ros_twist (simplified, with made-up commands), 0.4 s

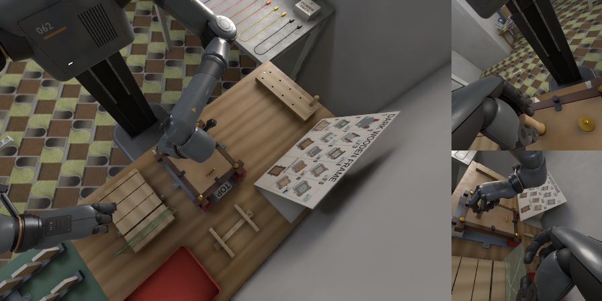R 541 -259 247, 1 1 -100, 49 87 1, 9, tips 17 28 108, 25 64 109, 6 44 75, -13 40 66. L 477 2 115, 1 0 -100, 91 41 1, 18, tips 17 -30 123, 25 -64 125, 6 -64 125, -13 -42 58. Base. Camera 751 -66 805, -22 26 -94, 68 73 4

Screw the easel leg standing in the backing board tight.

right_twist: {linear: {x: 0.000, y: 0.000, z: 0.000}, angular: {x: 0.00, y: 0.00, z: 0.00}}
right_gripper: {position: 0.009}
right_thumb: {thumb_x: 0.000, thumb_y: 0.000, thumb_z: 0.000}
right_index: {index_x: 0.000, index_y: 0.000, index_z: 0.000}
right_middle: {middle_x: 0.000, middle_y: 0.000, middle_z: 0.000}
right_ring: {ring_x: 0.000, ring_y: 0.000, ring_z: 0.000}
left_twist: {linear: {x: -0.001, y: 0.000, z: -0.002}, angular: {x: 0.01, y: 0.01, z: 1.94}}
left_gripper: {position: 0.022}
left_thumb: {thumb_x: 0.000, thumb_y: 0.000, thumb_z: 0.000}
left_index: {index_x: 0.000, index_y: 0.000, index_z: 0.000}
left_middle: {middle_x: 0.000, middle_y: 0.000, middle_z: 0.000}
left_ring: {ring_x: 0.000, ring_y: 0.003, ring_z: 0.013}
cmd_vel: {linear: {x: 0.000, y: 0.000}, angular: {z: 0.000}}
